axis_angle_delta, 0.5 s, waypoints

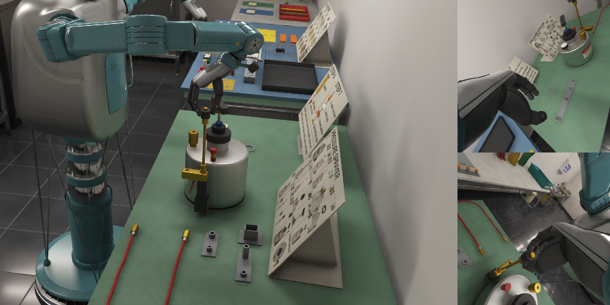R 455 -243 348, 0 0 -100, -95 -30 0, 21, tips 15 28 125, 24 65 126, 7 64 126. L 335 337 384, 0 0 -100, -87 50 0, 39, tips 15 -20 124, 23 -74 126, 6 -74 125. Base. Camera 598 -1424 868, -5 88 -48, 99 10 6

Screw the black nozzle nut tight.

right position: 0.0 0.0 -0.1; rotation: 0.00 0.00 -1.00 18.4; gripper: 0.5; thumb: 0.1 1.2 -0.3; index: -0.1 -0.5 -0.1; middle: -0.1 -0.5 -0.2
left position: -0.1 0.0 0.0; gripper: 4.0; thumb: 0.0 0.0 0.0; index: 0.0 0.0 0.0; middle: 0.0 0.0 0.0
base: 0.1 -0.1 0.0
